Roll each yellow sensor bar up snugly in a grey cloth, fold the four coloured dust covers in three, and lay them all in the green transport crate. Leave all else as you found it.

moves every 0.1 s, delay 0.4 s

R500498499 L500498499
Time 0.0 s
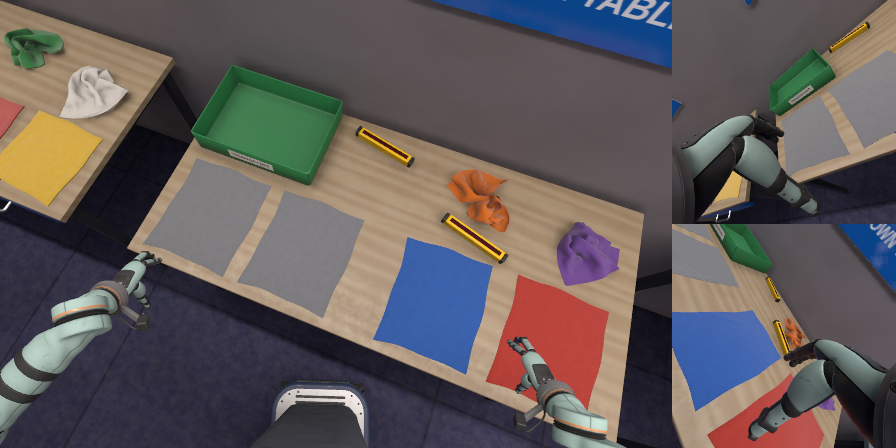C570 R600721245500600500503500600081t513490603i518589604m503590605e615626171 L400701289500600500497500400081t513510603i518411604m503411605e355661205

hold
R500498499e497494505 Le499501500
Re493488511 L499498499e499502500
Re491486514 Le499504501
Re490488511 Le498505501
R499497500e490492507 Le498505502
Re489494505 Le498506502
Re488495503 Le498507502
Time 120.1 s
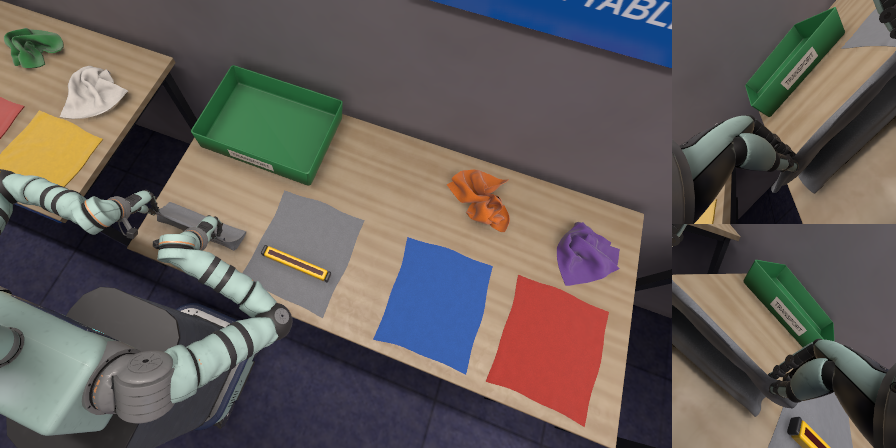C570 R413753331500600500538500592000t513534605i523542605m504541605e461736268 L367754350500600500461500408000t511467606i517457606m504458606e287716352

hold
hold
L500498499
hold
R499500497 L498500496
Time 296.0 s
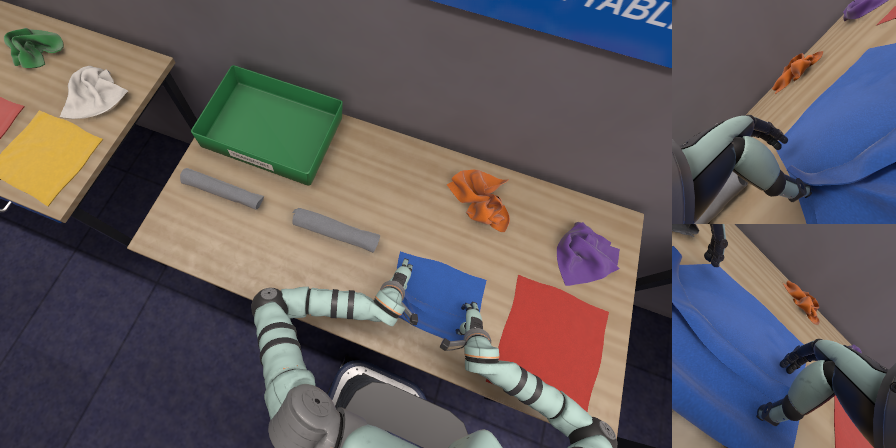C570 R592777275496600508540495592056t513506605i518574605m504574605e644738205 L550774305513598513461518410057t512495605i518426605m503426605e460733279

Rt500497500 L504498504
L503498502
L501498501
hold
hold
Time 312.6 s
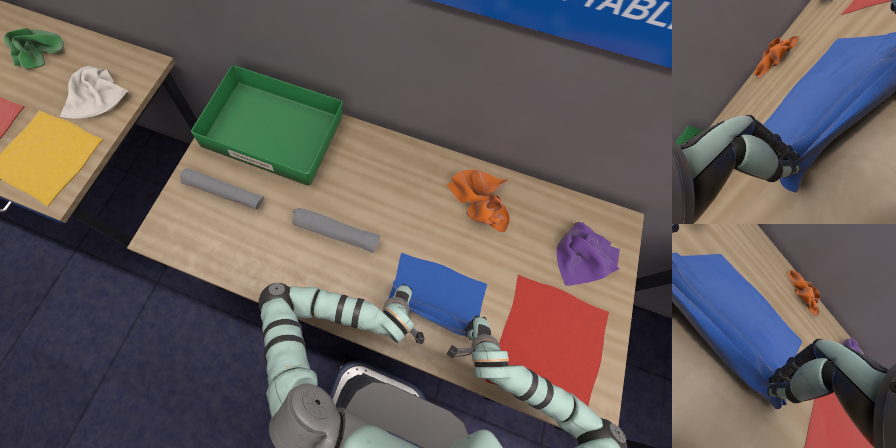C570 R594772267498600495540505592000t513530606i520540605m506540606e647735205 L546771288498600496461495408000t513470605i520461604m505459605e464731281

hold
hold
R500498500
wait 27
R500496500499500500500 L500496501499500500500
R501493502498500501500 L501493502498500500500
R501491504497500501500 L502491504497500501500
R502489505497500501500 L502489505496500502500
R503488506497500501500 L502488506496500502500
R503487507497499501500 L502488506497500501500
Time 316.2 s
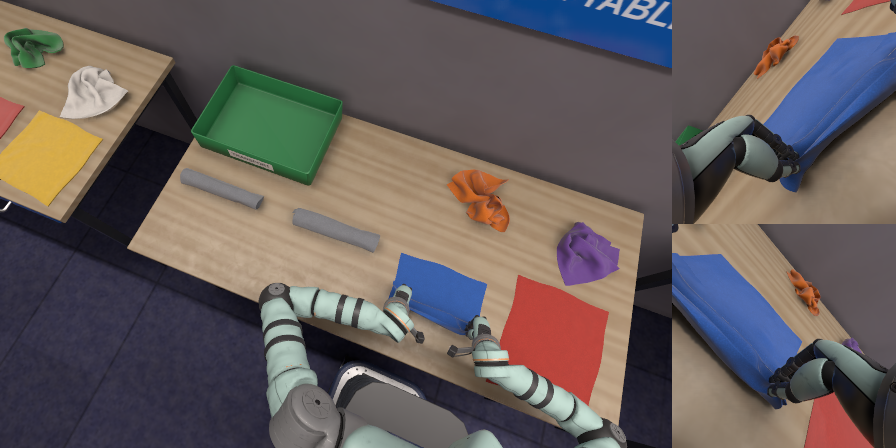C570 R594771267498600494540507592000t513530606i520540605m506540606e647735206 L546771288498600495461494408000t513470605i520461604m505459605e464730282

R502487507496499502500 L502488506497500501500
R502488506496500502500 L502488506496500502500
R503489507497500501500 L502489506496500502500
R503488507497500501500 L503489507496500501500
R503489507496500502500 L503488507497500501500
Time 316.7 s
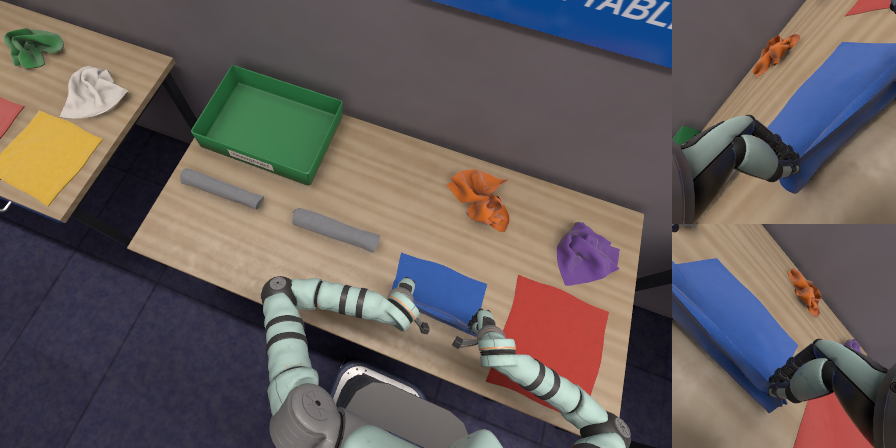C570 R596765271495599488539513591000t513530606i520540605m506540606e648730210 L548765291495599488461487409000t513470605i520461604m505459605e467726286

R503489507497500502500 L502488507497500501500
R503489507497500501500 L502489507497500502500
R503489507497500501500 L502489507497500502500
R502491506497500501500 L502491506497500501500
R501493504 L501493504498500500500
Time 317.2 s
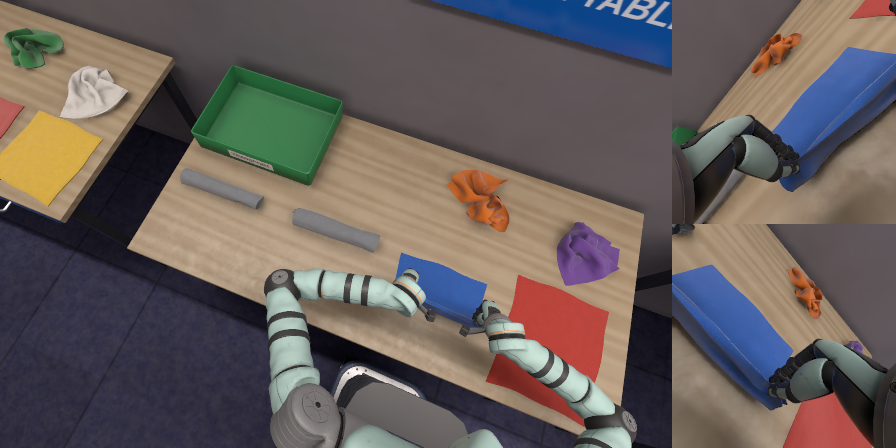C570 R597760275492598481538521590000t513530606i520540605m506540606e648725215 L549760295492598481461479410000t513470605i520461604m505459605e469721289

R501495502 L500496501
hold
hold
hold
hold
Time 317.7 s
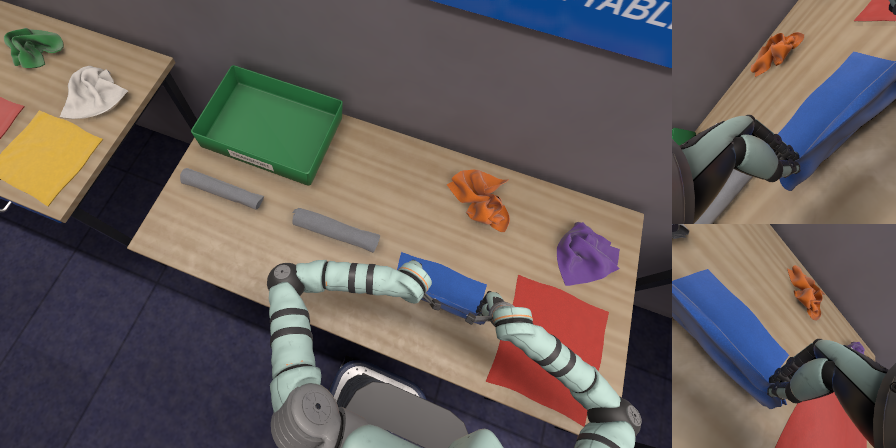C570 R598756278490597476538526589000t513530606i520540605m506540606e648722218 L550756299490597476462474411000t513470605i520461604m505459605e471717291

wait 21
R500500501499500501500 L501500502499500501500
R502501504498500501500 L502501506498500501500
R503502508497500501500 L503502509498500501500
R504504510497501502500 L504503511497500502500
R505505510497501502500 L504504512496500502500
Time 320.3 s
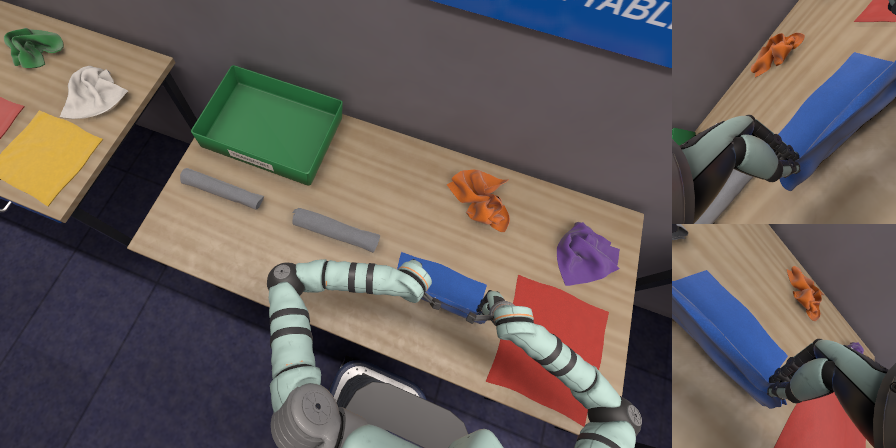C570 R598756278490597476538526589000t513530606i520540605m506540606e648722218 L550756299490597476462474411000t513470605i520461604m505459605e471717291

R505505510496500502500 L504505511497500502500
R504505510496500502500 L503505511497500501500
R504505510497500501500 L503505511497500501500
R504505510497500501500 L503506511497500502500
R504506510497500502500 L504506511497500502500
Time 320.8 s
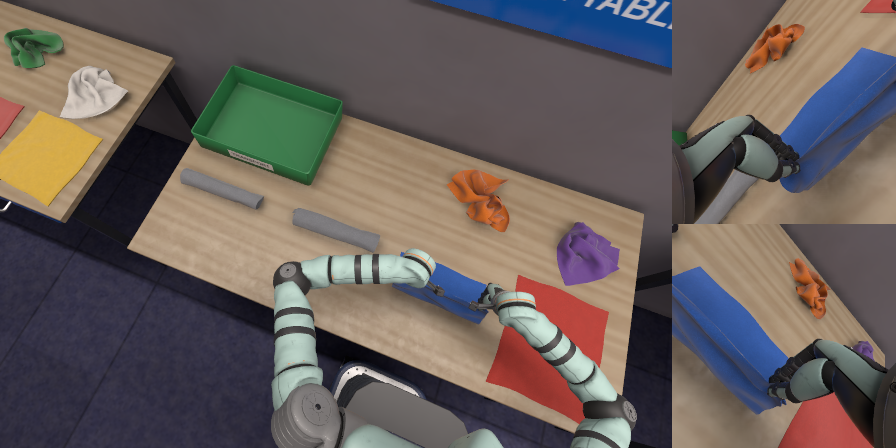C570 R601758283487594470537533587000t513530606i520540605m506540606e646722220 L552758305487594470463467413000t513470605i520461604m505459605e474718291

R504507510497500502500 L504506510497500501500
R504507510497500501500 L503507510497500501500
R504507509497500501500 L503508510497500501500
R504508509497500501500 L503508509497500501500
R504508509497500501500 L503508509498500501500
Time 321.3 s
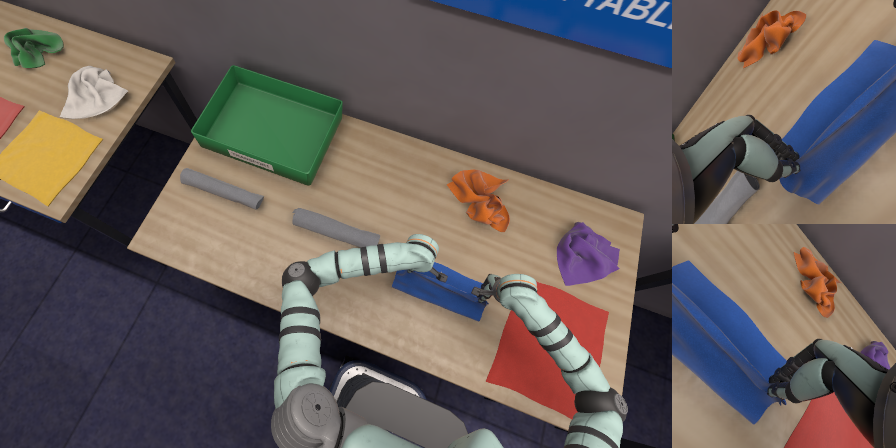C570 R603762290483591463536541584000t513531606i520540605m506540606e643723223 L555762311484592463464460416000t513470605i520461604m505459605e479718292

R504508509498500501500 L503508509498500501500
R504508508499500501500 L503508509498500501500
R504508508499500500500 L503508509499500501500
R504508508499500500500 L503508509499500501500
R503508507499500501500 L502508508
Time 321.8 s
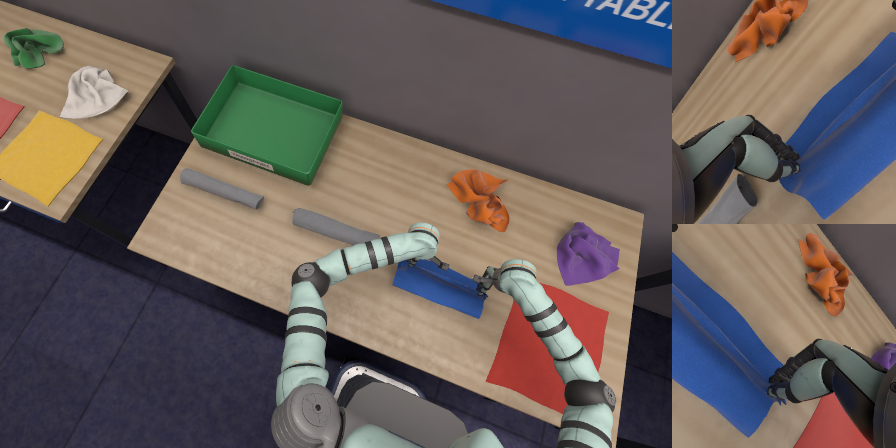C570 R605768296481588456535548581000t514530606i520540605m506540606e637723228 L557768317481588457465453419000t513470605i520461604m505459605e486720291

R503507505 L501506506500500500500
R502504503500500500500 L501504504500500500500
R501501501
hold
L499499499
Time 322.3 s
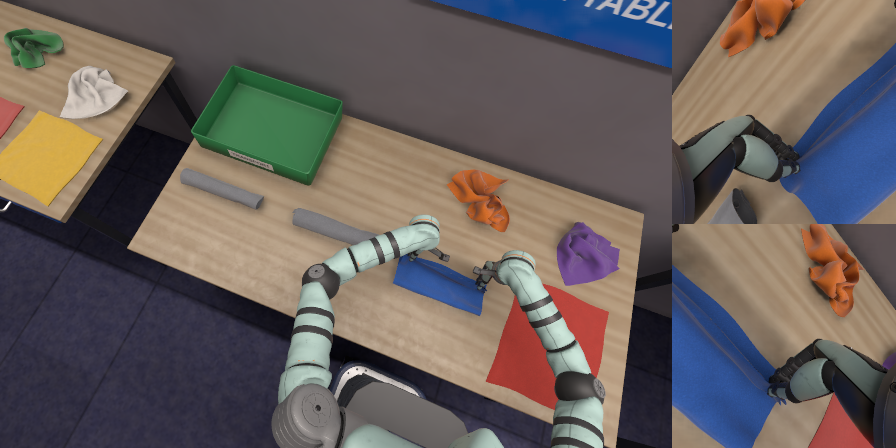C570 R607773300479586454534550579000t514530606i520540605m506540606e633724231 L558773322480587454466450420000t513470605i520461604m505459605e491721291

hold
hold
Rt501518493i497491496m498495497 Lt501483494i497507497m499504498
Rt500506497i498502500m498504499 Lt500495497i498497500m499494500
Rt499493499i498514501m499512500 Lt500506499i499485501m499486501
Rt499489499i498515500m500515500 Lt500510500i499484501m500483501
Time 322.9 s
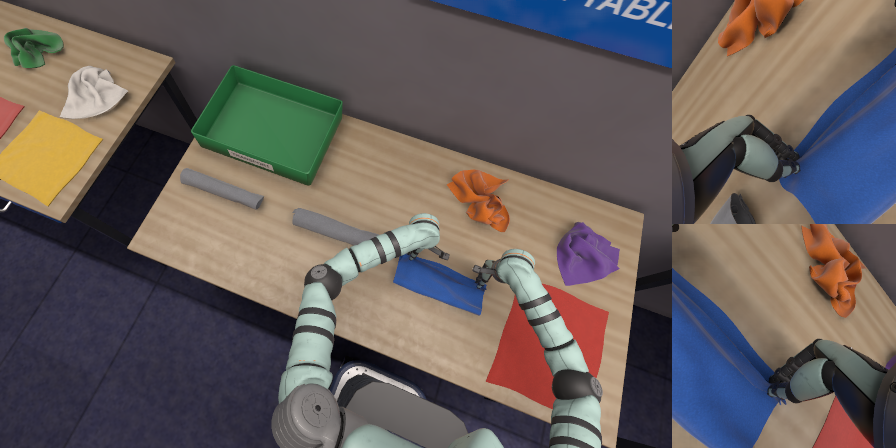C570 R607774301479586454534550579000t514530606i520540605m506540606e632724231 L559774323480587454466450420000t513470605i520461604m505459605e492721290

Rt499487499i498517499m500514499 Lt500512500i499482499m500487500
Rt500492500i499510500m500510500 Lt500507500i499489499
Rt500497500i499505500m500505500 Lt500503500
Li500499500
Ri500499500
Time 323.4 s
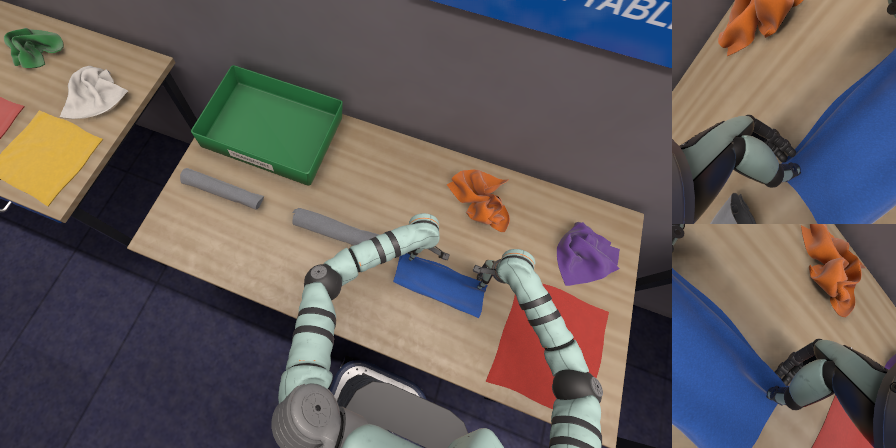C570 R607774301479586454534550579015t513525605i519552605m504552605e632724231 L559774323480587454466450420016t513475604i518449606m503446606e492721290

Rt500501500
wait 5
L500498498
R500498498
hold
hold
R499498499 L500497500
R500497502501500499500 L500496502
R502495505502500498500 L501495504501500499500
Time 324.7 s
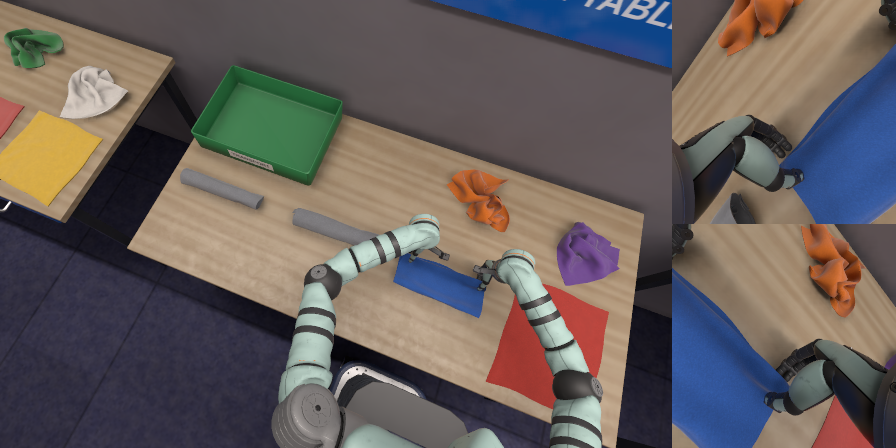C570 R608774301479586454534550579026t513520604i518558605m504559605e633724231 L559774322480587454466450420027t513480604i518441605m503441605e492721290

R503492507503500498500 L503492507504500498500
R503489508505500497500 L503489508506501497500
R502485506507500497500 L502485506507501497500
R502483504509500497500 L502483503508500497500
R500483500509500496500 L501483500509500496500
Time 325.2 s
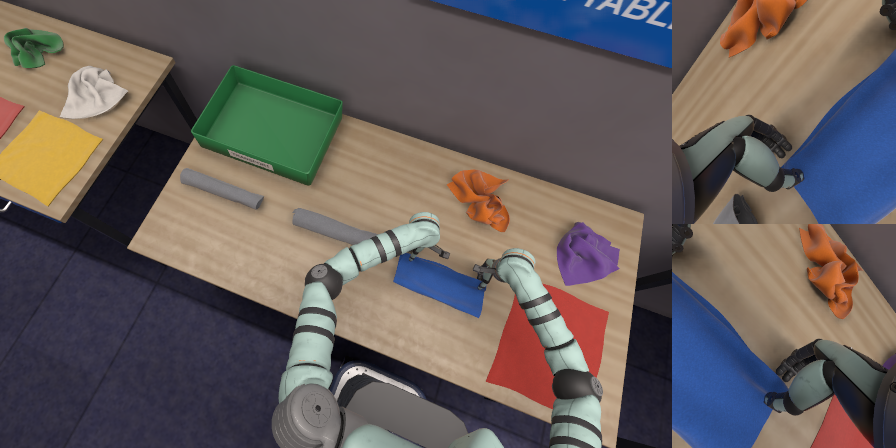C570 R608773302481587455535549580026t513520604i518558605m504559605e632723232 L559773324481587455466451420027t513480604i518441605m503441605e493721290

R499484497508500496500 L499483497508500496500
R498484495508500497500 L498483494508500497500
R498484493508500497500 L498484492508500497500
R496484491508500497500 L497485490508500496500
R496485489508500497500 L496485488508500496500
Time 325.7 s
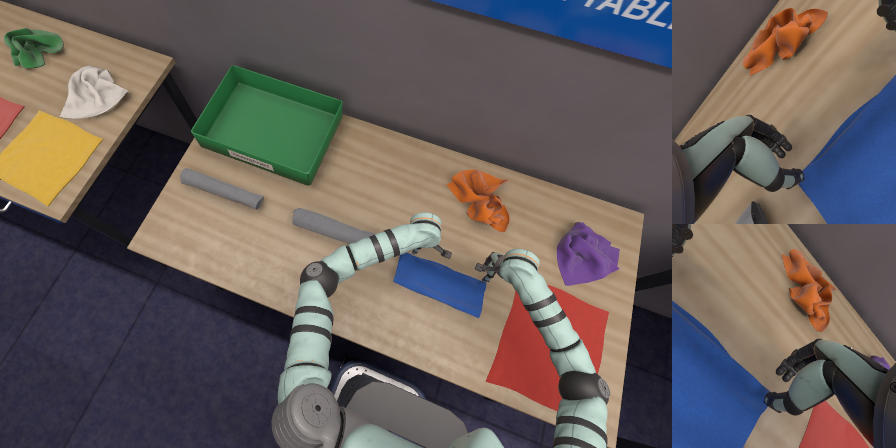C570 R609765306487594469538534586026t513520604i518558605m504559605e636721230 L561765327487594469462466414027t513480604i518441605m503441605e487719292

R496488489507500497500 L497487488506500497500
R496491491505500498500 L497491490504500498500
R498495495502500499500 L498495495
L499498498501500500500
hold
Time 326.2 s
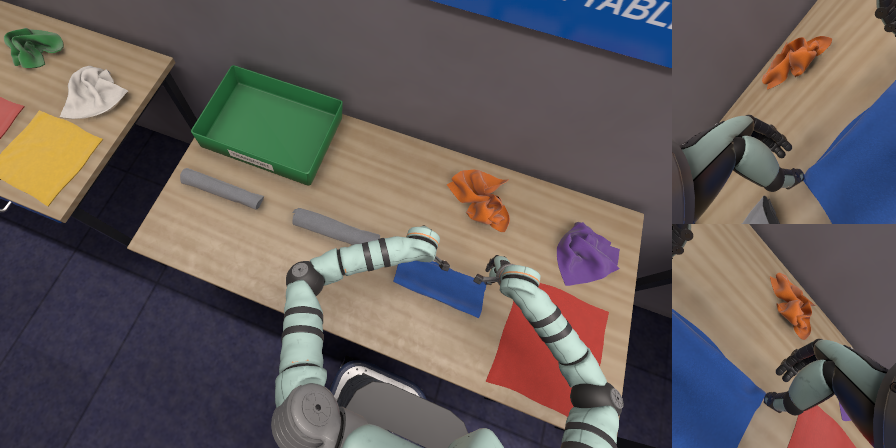C570 R608758302493599484539517590026t513520604i518558605m504559605e642722225 L560758323493599484461483410027t513480604i518441605m503441605e480718292

hold
B500499500
B502492500
B505479500
B507465501
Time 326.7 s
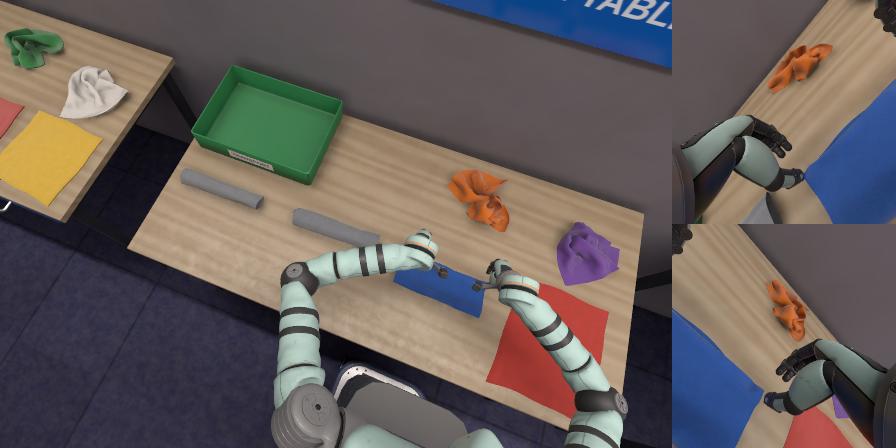C570 R607757301495599487539514591026t513520604i518558605m504559605e642722224 L559756322495599487460486409027t513480604i518441605m503441605e478719291

B510454501
B512447500
B512445500
B511447501
B510453501
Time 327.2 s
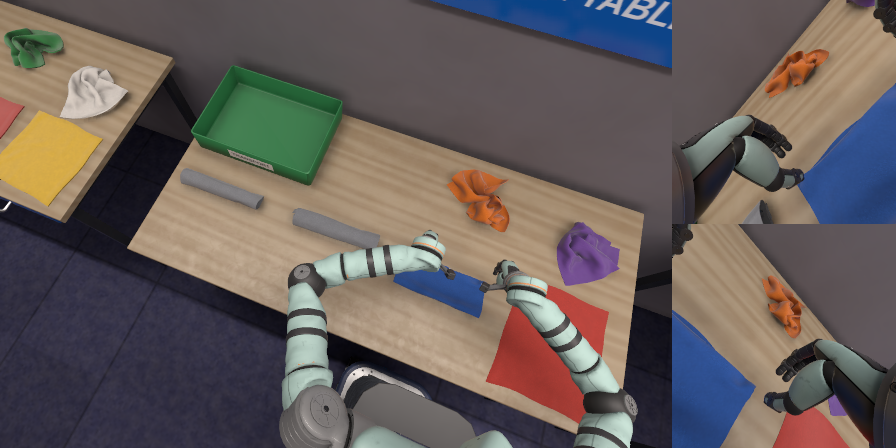C570 R617756299495599487539514591026t513520604i518558605m504559605e657722221 L569756319495599487460486409027t513480604i518441605m503441605e493719289

R496497499 B508464500
B505477500
B502490500
hold
B500500500
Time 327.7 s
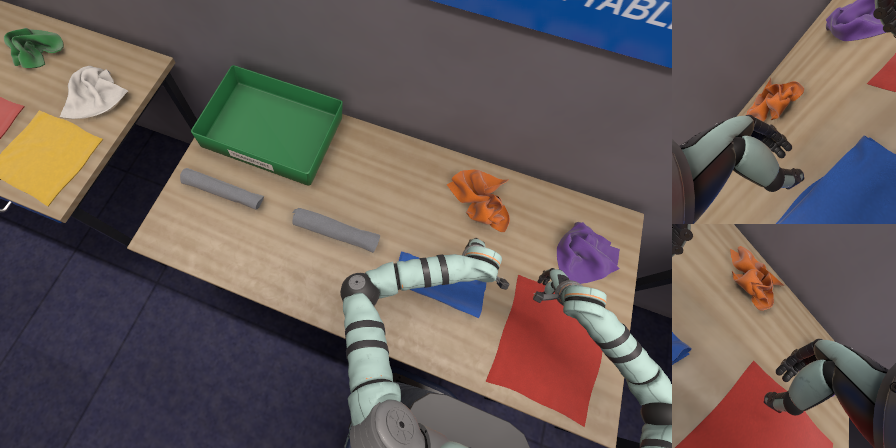C570 R645757294494599487539514591026t513520604i518558605m504559605e680722217 L596756314494599487461486409027t513480604i518441605m503441605e515719284

B501498500
B501497500
B501496500
B501495500
B501495500
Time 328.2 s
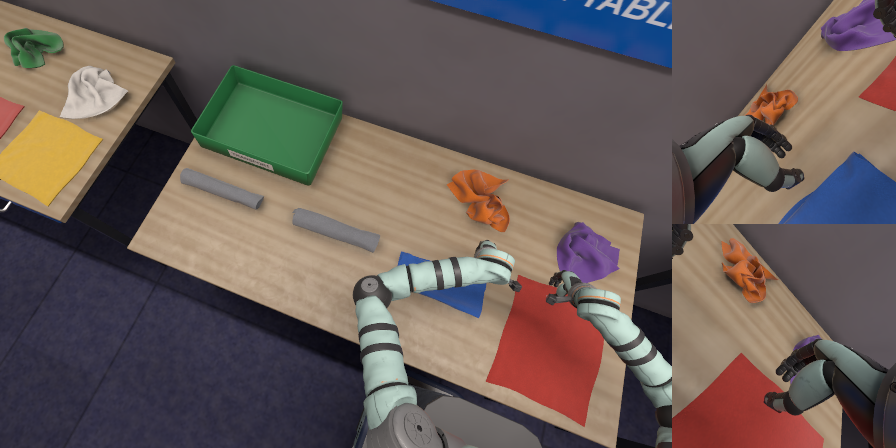C570 R649756293495599487539514591026t513520604i518558605m504559605e686722216 L601756313495599487461486409027t513480604i518441605m503441605e522719283

L499498499 B501494500
B501493500
B502492500
B502492500
B502491500
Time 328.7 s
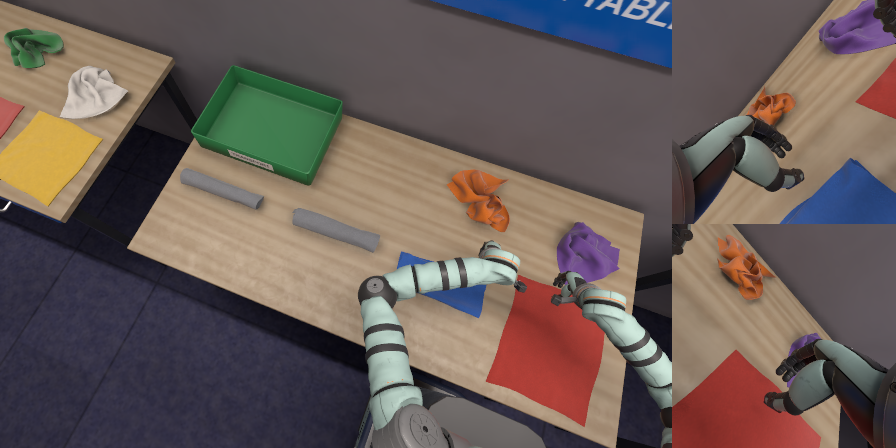C570 R653756292495599487539514591026t513520604i518558605m504559605e688722216 L605756313494599487461486409027t513480604i518441605m503441605e524719282

B502491500
B502490501
B502490501
B502490500
B502490500
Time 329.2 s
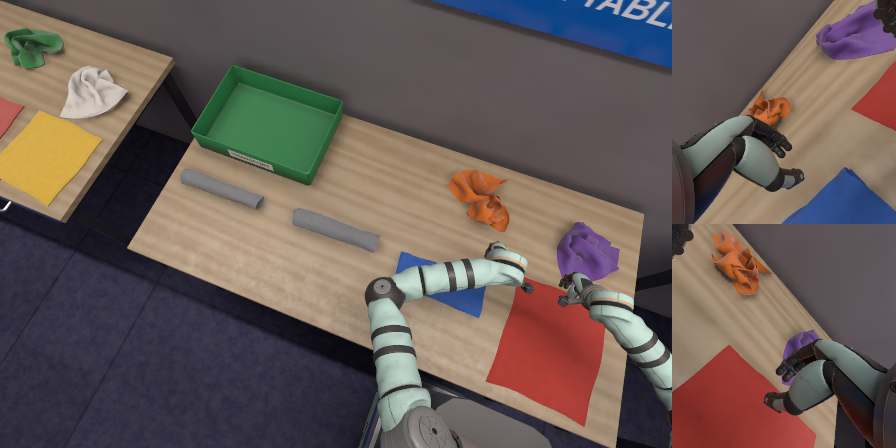C570 R658756291495599487539514591026t513520604i518558605m504559605e694722215 L610756312495599487461486409027t513480604i518441605m503441605e530719281

B503490500
B503490500
B502489500
B502489500
B502490500
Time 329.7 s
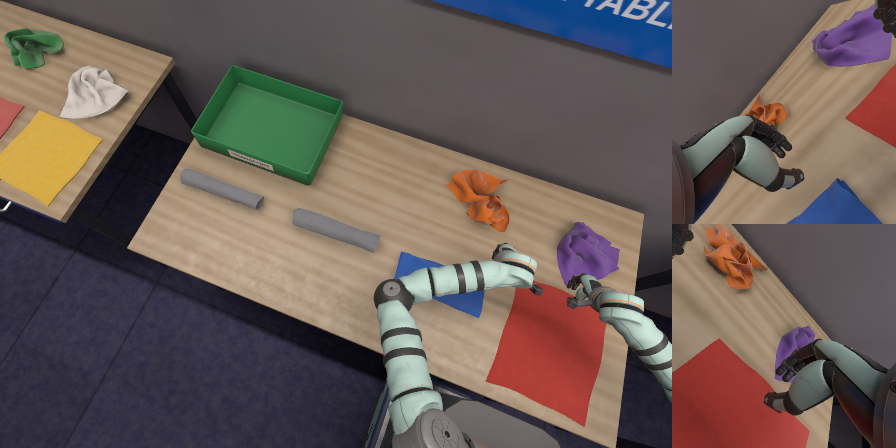C570 R662756290495599487539514591026t513520604i518558605m504559605e698722214 L614756311495599487461486409027t513480604i518441605m503441605e534719280

B502491500
B502491500
B502491500
B502492500
B501493500
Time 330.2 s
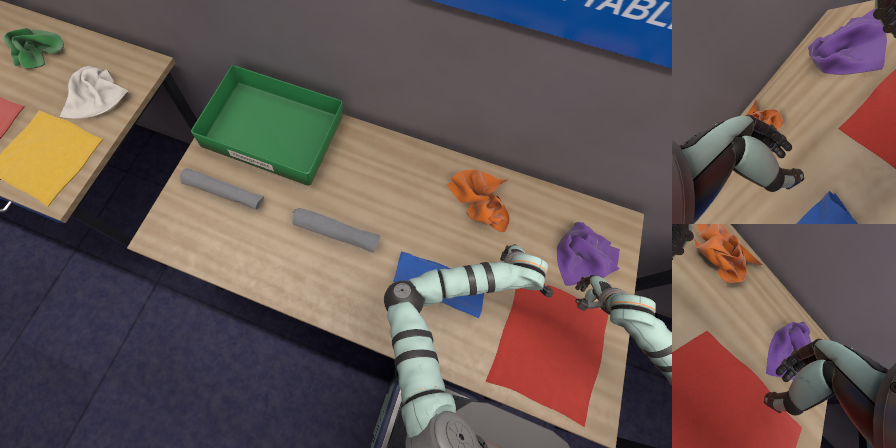C570 R669756289495599487539514591026t513520604i518558605m504559605e705722213 L621756310495599487461486409027t513480604i518441605m503441605e541719279

B501493500
B502494500
B501495500
B501496500
B501496500
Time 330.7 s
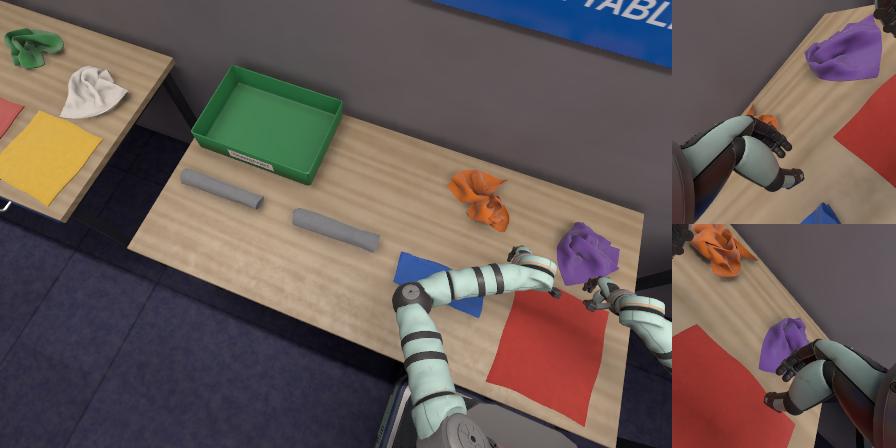C570 R673757288495599487539514591026t513520604i518558605m504559605e709722212 L625756309495599487461486409027t513480604i518441605m503441605e545719278

hold
B500498500
hold
hold
hold
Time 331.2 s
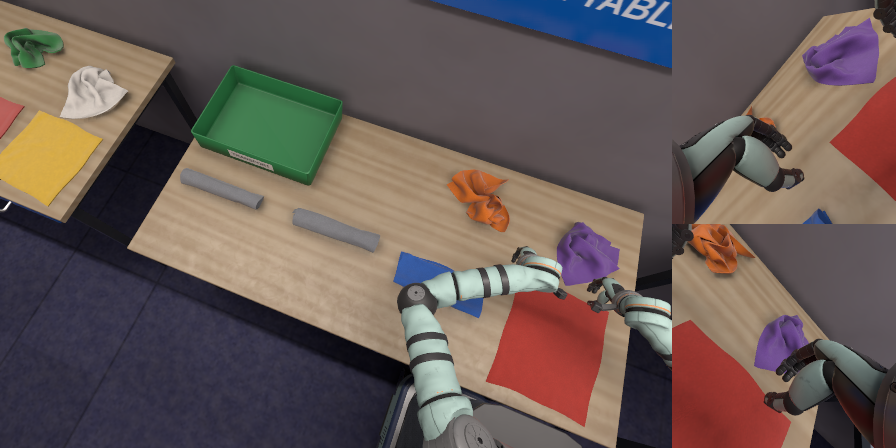C570 R676756288495599487539514591026t513520604i518558605m504559605e711722211 L628756309495599487461486409027t513480604i518441605m503441605e547719278

hold
hold
hold
hold
hold
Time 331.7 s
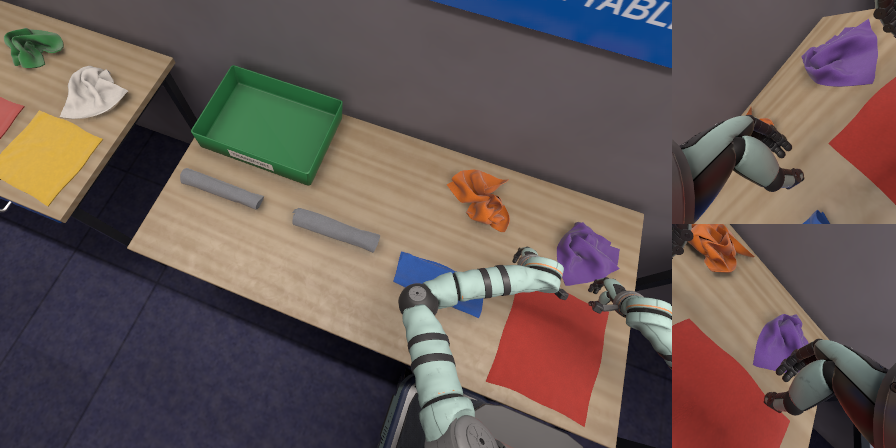C570 R676756288495599487539514591026t513520604i518558605m504559605e712722211 L628756308495599487461486409027t513480604i518441605m503441605e548719278

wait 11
Re494509500
R499498499e483524497
Re474533496
Re469534496
Re466532497
R500499497t500497500i500503500m500503500e467526497 L500498497t500503500i500497500m500497500
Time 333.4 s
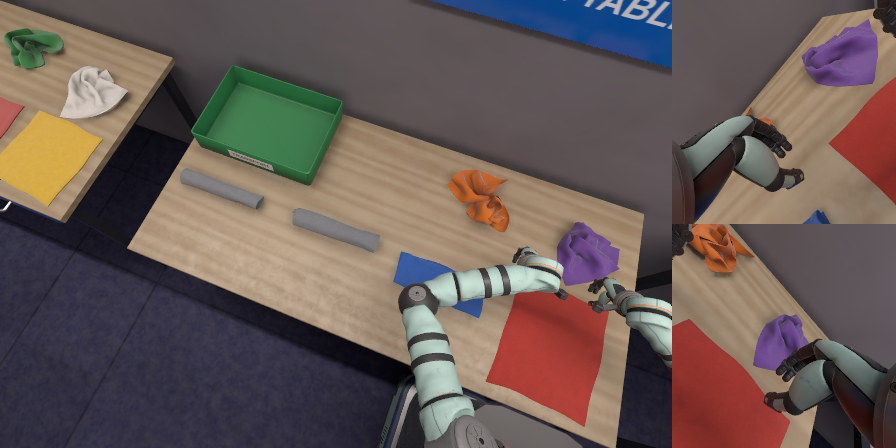C570 R676756288495599487539514591026t513520604i518558605m504559605e711724211 L628756308495599487461486409027t513480604i518441605m503441605e548719278

R502499491501500499500e481518493 L502498491
R502499482 L504498482501500500500
R503498473502500498500 L505499473502500499500
R504498467503500498500 L505499467502500499500
R502498465 L503498465502500499500
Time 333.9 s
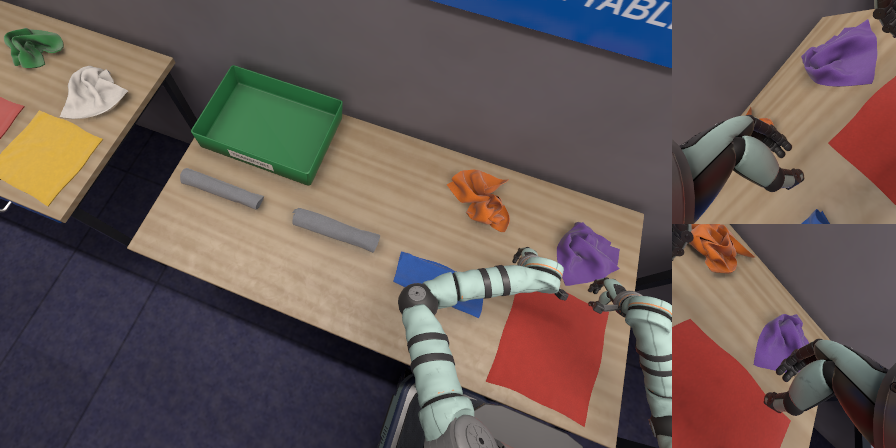C570 R676756286494599487539514591030t513518604i518560605m504561605e694742208 L628756307495599487461486409030t512482604i518439605m503439605e548719278

R501499465502500499500 L502499464502500499500
R500499466502500499500 L501499465502500499500
R499499466501500499500 L500499466502500500500
R498499466501500499500 L499499466502500500500
R498500466502500499500 L498499466502500499500
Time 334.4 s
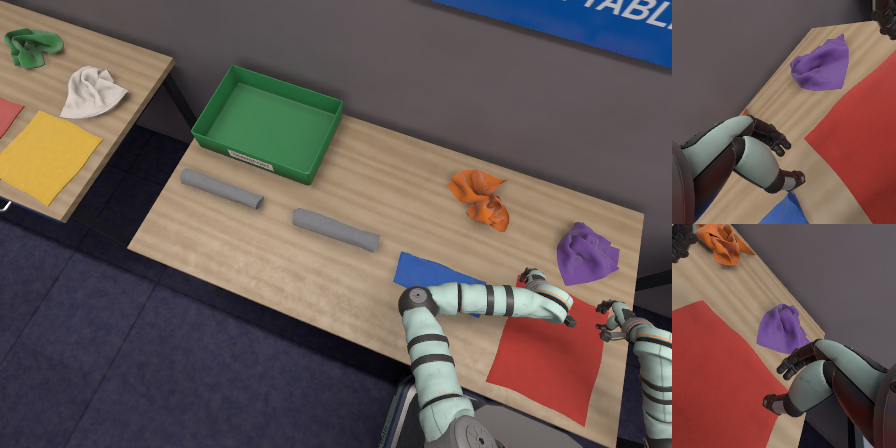C570 R678756270497600492539508592032t513517604i518561605m504562605e695751194 L630756290497600492461491408032t512483604i518438605m503438605e548722277

R496501466502500499500e501509472 L497501466502500499500
R494503466502500499500e501508472 L495503466502500500500
R491505466501500499500e500507470 L491505466502500500500
R489506468501500499500 L490506469502500499500
R489505476502500499500e487508474 L491504475
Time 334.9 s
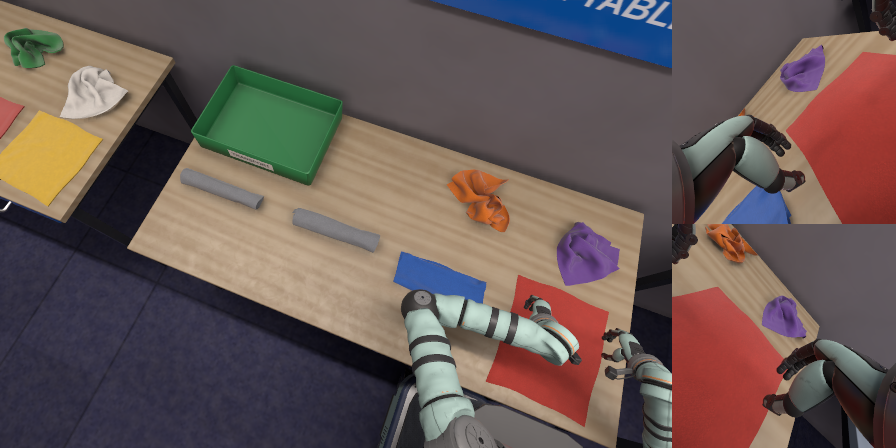C570 R677757251498600497539503592032t513517604i518561605m504562605e695757179 L630757272499600497461496408032t512483604i518438605m503438605e551725275

R493504483e447520476 L493503482501500500500
R497502491e447518485 L496502491
Re477506496
hold
hold
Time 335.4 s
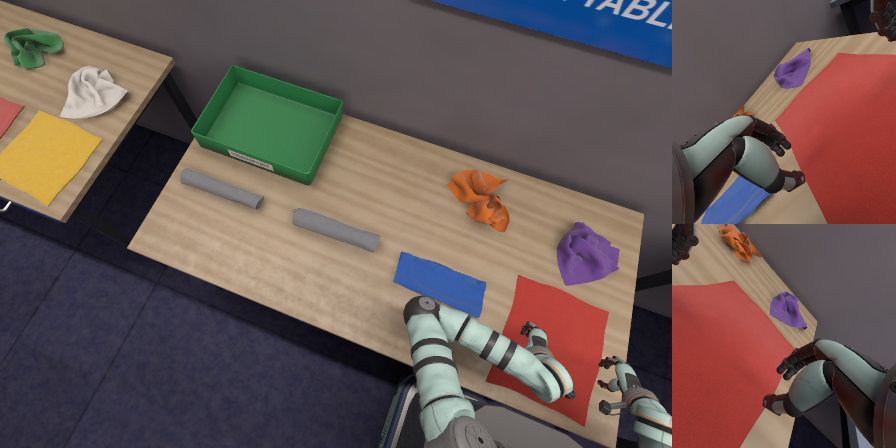C570 R672759238500600501539499592032t513517604i518561605m504562605e692761166 L626760258500600500461500408032t512483604i518438605m503438605e552729273

hold
hold
R498498498e494501500
Re490502500
hold
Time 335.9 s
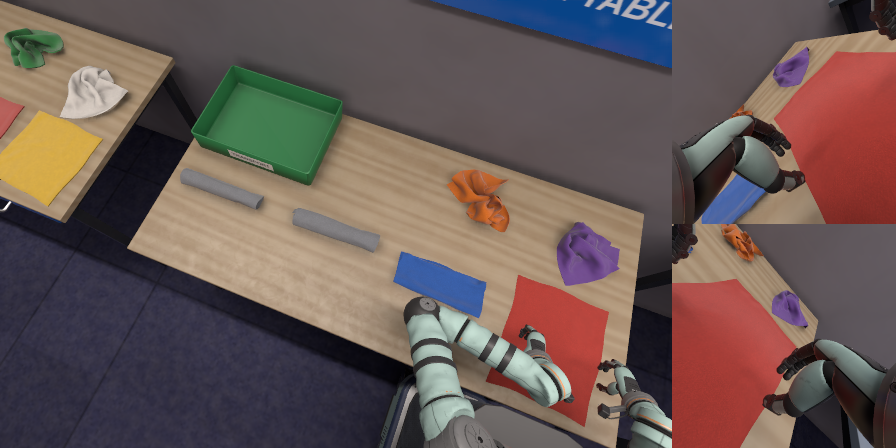C570 R672760236500600500539500592032t513517604i518561605m504562605e679765162 L625760257500600500461500408032t512483604i518438605m503438605e552730272

hold
R499499499
R497502499 L497501499
R495506498 L494505499
R493510497 L492510500
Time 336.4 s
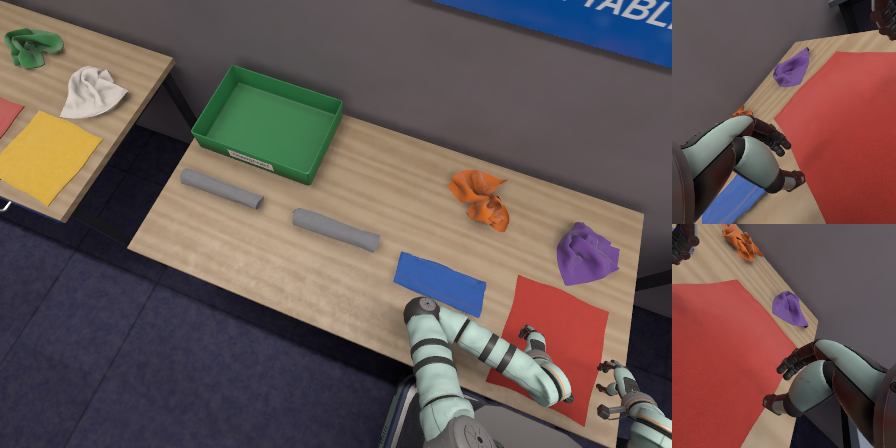C570 R672760236500600500539500592032t513517604i518561605m504562605e676766162 L625760257500600500461500408032t512483604i518438605m503438605e552730272

R492513497 L490513500
R492514498 L491514500500499500500
R493514498500499500500 L492514500
R495515497 L494514499
R497515497e513496491 L496515499
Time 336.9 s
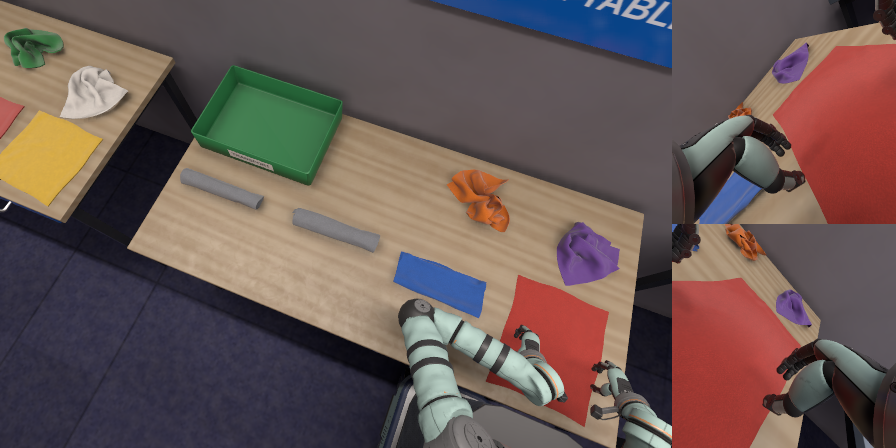C570 R669764236500600500539500592032t513517604i518561605m504562605e678766159 L622764257500600500461500408032t512483604i518438605m503438605e549731271

R498515498e513495492 L498515499
R499515499e511496493 L499515499
R500512499e508497495 L499512498
R500508498e506498496 L499509498
R499503499
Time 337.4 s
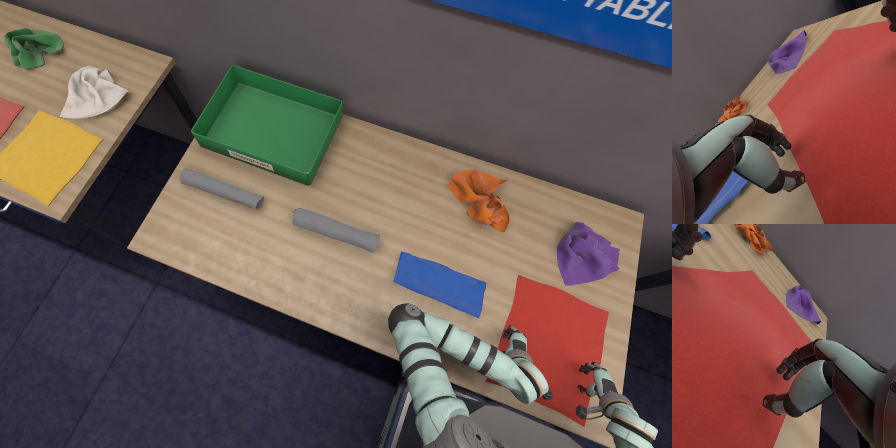C570 R667774235501600500539500592032t513517604i518561605m504562605e684764152 L619774257500600500461500408032t512483604i518438605m503438605e543734268

hold
hold
Rt500503500i500497500m500498500 L500501500t501497500i500502500m500502500
R500501500t500505500i500495500m500495500 L500501501t500495500i500504500m500505500
R501500502 L501501502
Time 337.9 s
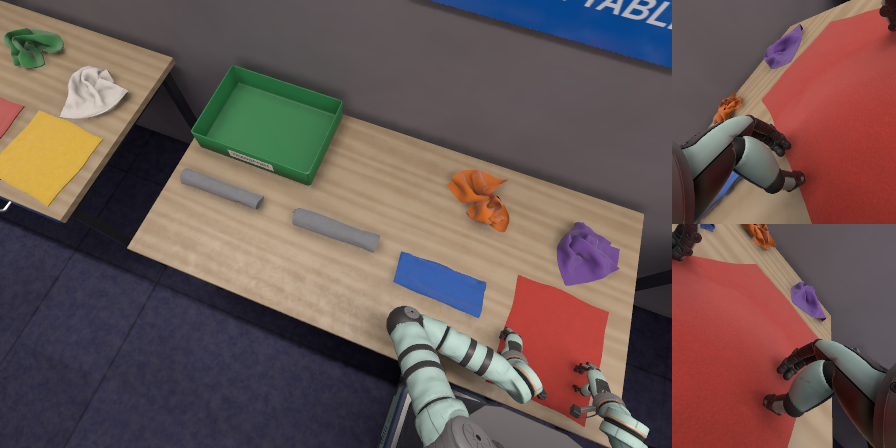C570 R666778235500600500539500592032t512518604i518562605m504562605e687763151 L619778257500600500461500408032t512483604i518438605m503438605e542735268

R502500503t501505500i500495500m500495500 L501501503t500495500i500504500m500505500
R502501503t500504500i500495500m500495500 L501501503t501495500i500504500m500505500
R501501503t500504500i500495500m500496500 L501501503t501495500
R501500503t500505500i500495500m500495500 L501501504t501495500i500503500m500505500
R502500503i500495500m500495500 L502501504t501494500i500503500m500505500
R502501503t500505500i500495500m500495500 L502501504i500503500m500505500
